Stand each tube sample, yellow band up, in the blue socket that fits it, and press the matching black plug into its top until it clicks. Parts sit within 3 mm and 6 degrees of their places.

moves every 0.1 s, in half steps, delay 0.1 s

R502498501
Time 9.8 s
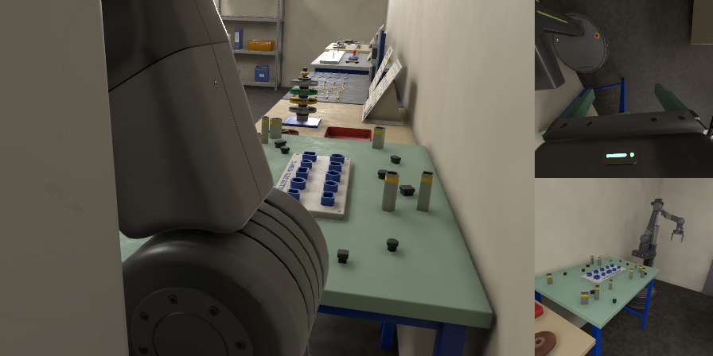C519 R391534363500600500407500536110e467438324

B500501499
B499505495
B497511491
B496517486
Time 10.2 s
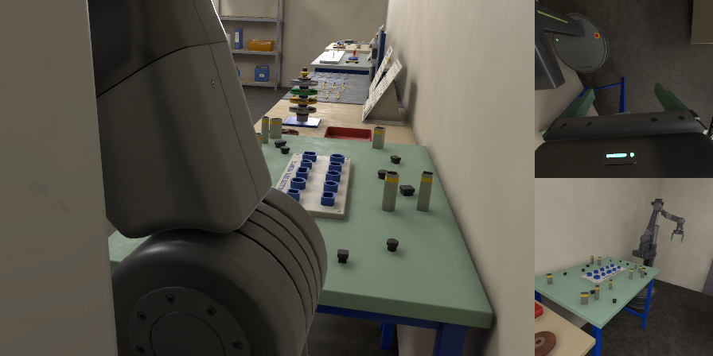C519 R390534364500600500407500537110e466438325

B495523481
R502500501 B494528476
B493533472
B492537468
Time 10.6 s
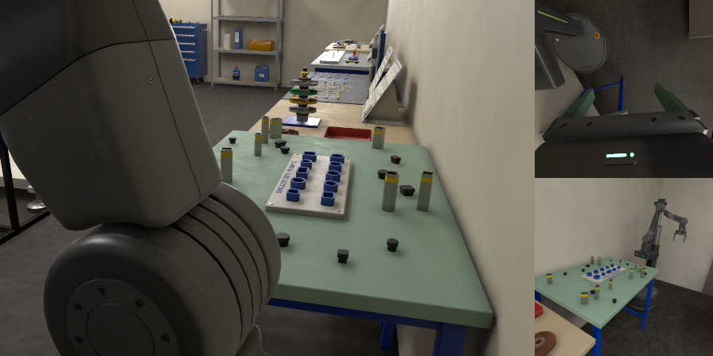C519 R383534371500600500409500543110e458438327

B491542464
B491547460
B490551456
B489555453
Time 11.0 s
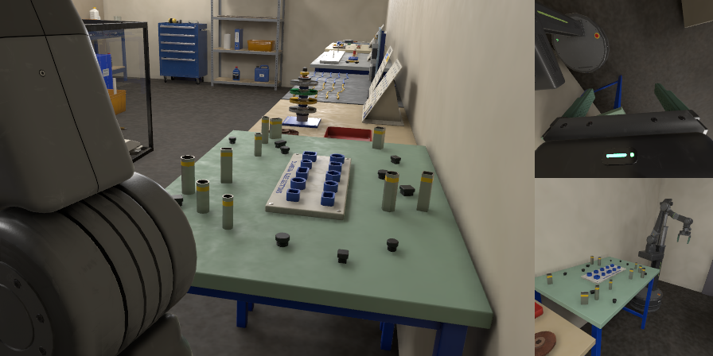C519 R371534388500600500416500554110e438438336

B489559450
B489562447
B488565444
B487568442
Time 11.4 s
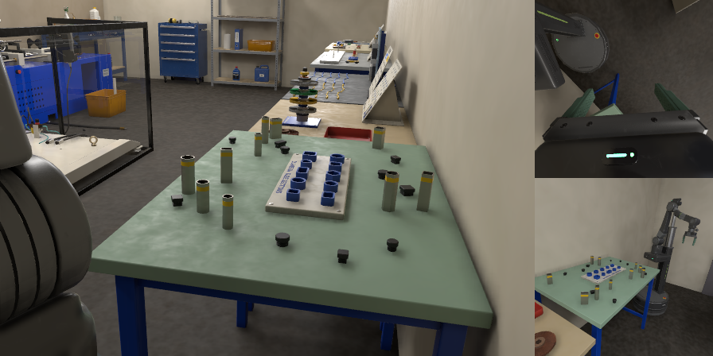C519 R361534408500600500424500565110e423438345

B487570440
R502500501 B487571439
B487573438
B487574437
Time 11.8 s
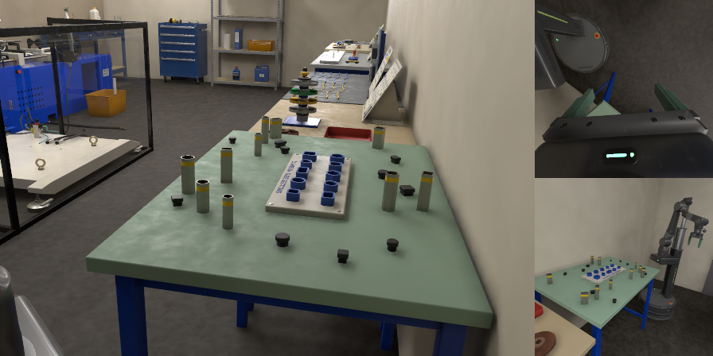C519 R352534439500600500438500579110e397438368

B487574436
B487574436
B487574437
B487573438
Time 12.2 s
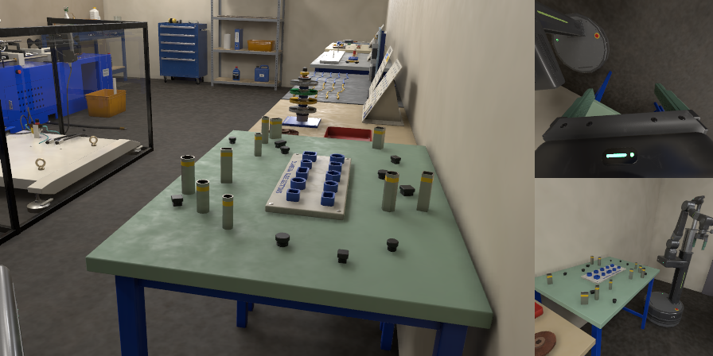C519 R348534470500600500454500589110e380438391

B487572439
B487570440
B488568442
B488565444
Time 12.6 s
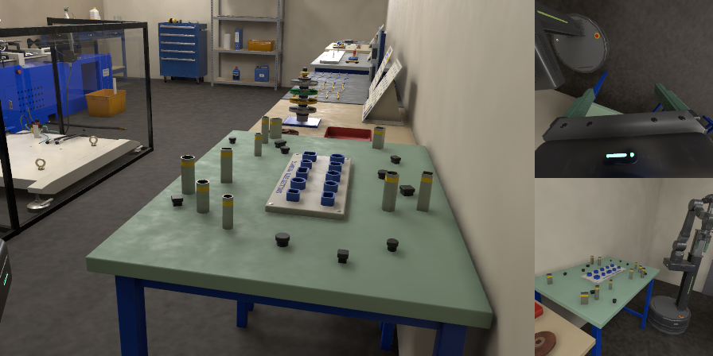C519 R351534499500600500471500596110e367438416

B488562447
B488559449
B489556452
B490552456
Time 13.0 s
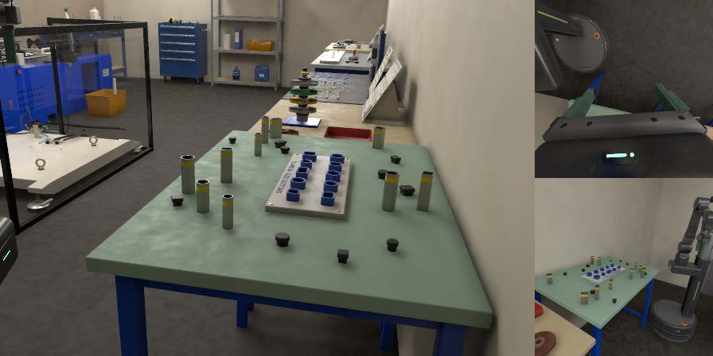C519 R357534523500600500486500599110e360438438

B491547460
B491543463
B492538467
B493533471
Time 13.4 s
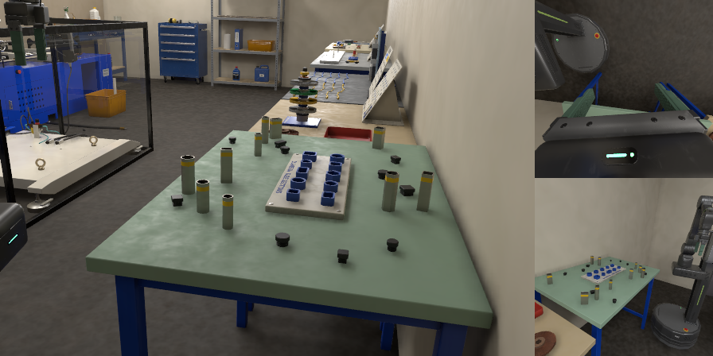C519 R363534539500600500496500600110e358438452

B494528476
B495523480
B496518485
B497512490
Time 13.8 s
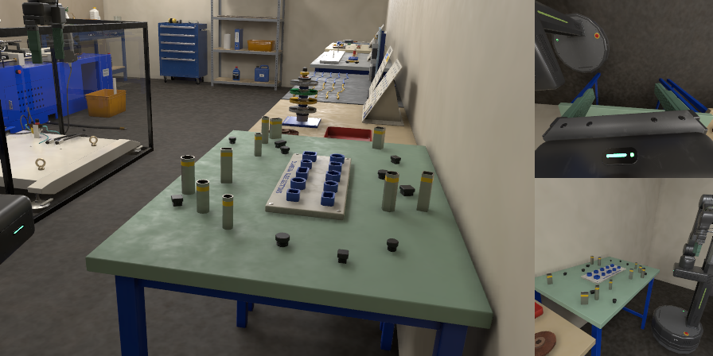C519 R368534549500600500503500600110e357438463

B499506495
B500503498
B502507499
B503514498
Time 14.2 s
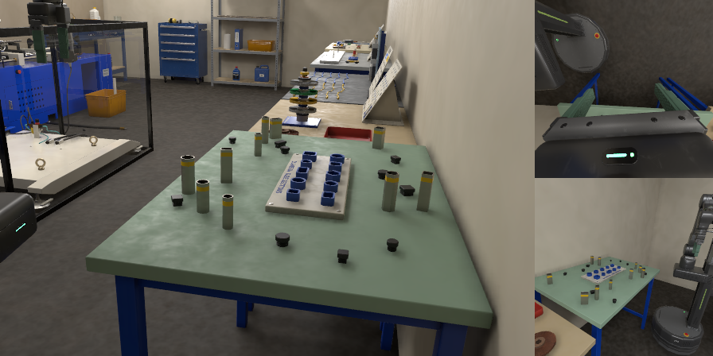C519 R369534551500600500504500600110e357438466

B505522497
B507530495
B509537494
B510543494
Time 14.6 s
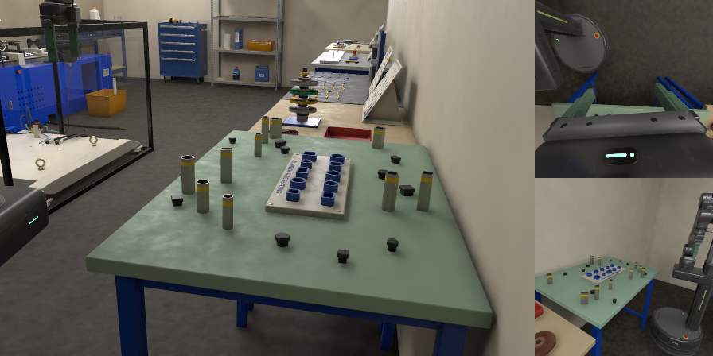C519 R373534561500600500506500600110e360438475

B511549493
B512554492
B514559491
B515563491
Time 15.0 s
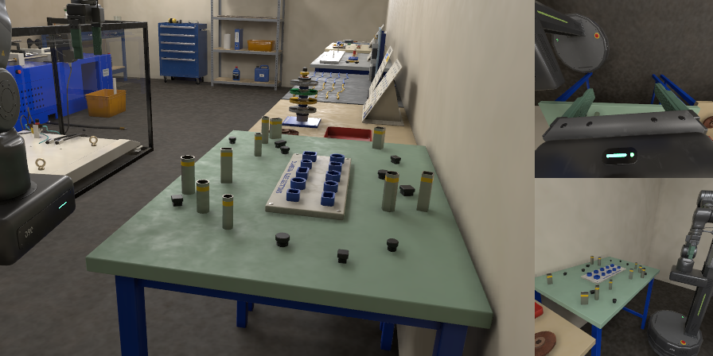C519 R383534585500600500508500600110e368438501

B516567490
B516569490
B516570490
B517570490
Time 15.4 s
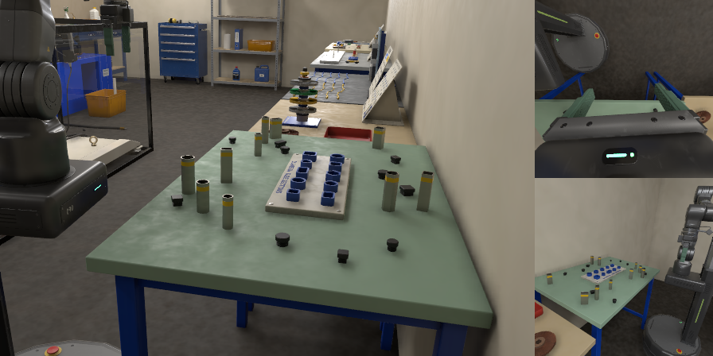C519 R395534609500600500511500599110e376438522

B517570489
B517570489
B516568490
B515565491
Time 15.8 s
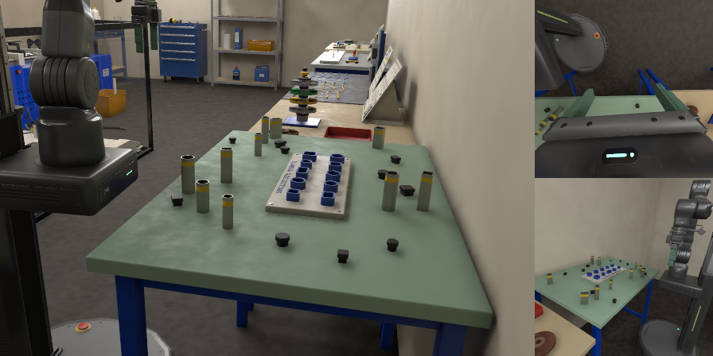C519 R410534640500600500514500599110e390438557

B514562491
B513558491
B512552492
B511546493
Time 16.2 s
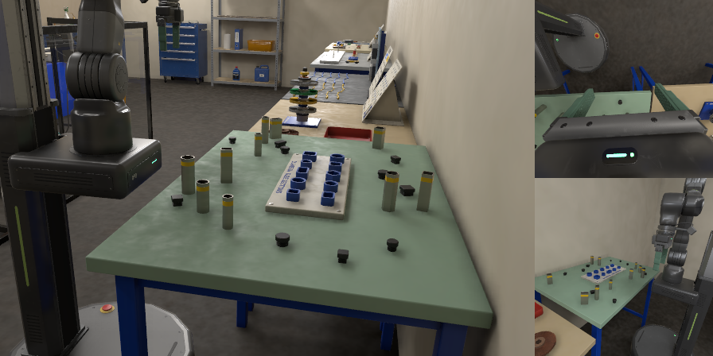C519 R421534661500600500516500599110e398438576

B510541494
B508534495
B506527496
B504519497
